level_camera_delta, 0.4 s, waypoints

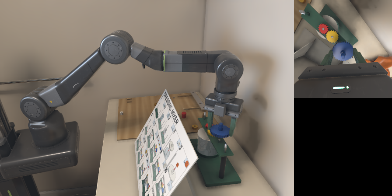R 235 443 624, 0 100 0, 82 0 -57, 63. Base. Camera 632, -2 44 90, 100 5 0

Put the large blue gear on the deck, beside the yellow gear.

R499519500498499501492 B500500500
